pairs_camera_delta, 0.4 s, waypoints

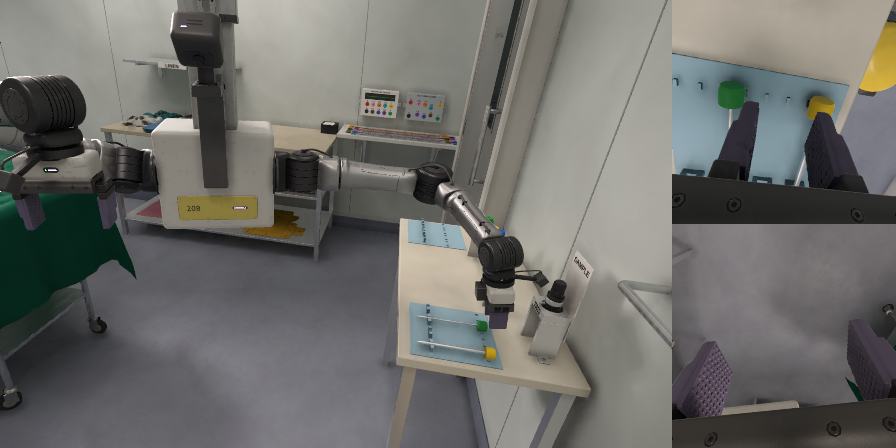R -413 -10 604, -7 90 43, -98 2 -20, 94. L 385 224 928, 11 91 40, -15 41 -90, 40. Base. Camera 1464, 7 -90 -43

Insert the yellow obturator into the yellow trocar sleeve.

R: position x=+0 y=+0 z=+0 | L: position x=-3 y=+45 z=-31 rotation rx=+2.2 ry=-5.9 rz=+14.0
